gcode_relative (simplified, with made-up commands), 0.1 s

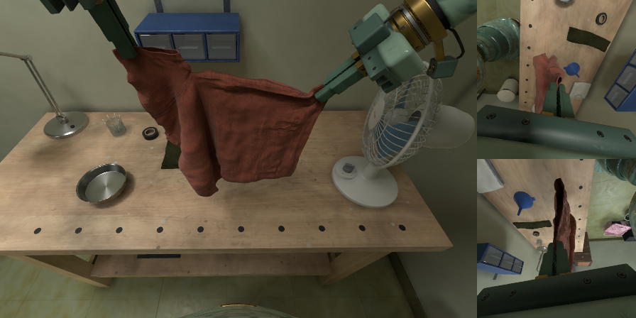R 429 -146 1287, 15 57 -81, -98 0 -18, 3. L 428 162 1362, 20 -10 -97, 98 0 20, 3. Base. Head 0 50. Camera 109 0 1489, 64 0 -77, 0 -100 0

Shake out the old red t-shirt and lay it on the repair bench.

T1 G91 G1 X0.0 Y0.0 Z0.0 A0.0 B0.0 C0.0 S5.1
T2 G91 G1 X0.0 Y0.0 Z0.0 A0.0 B0.0 C0.0 S5.9
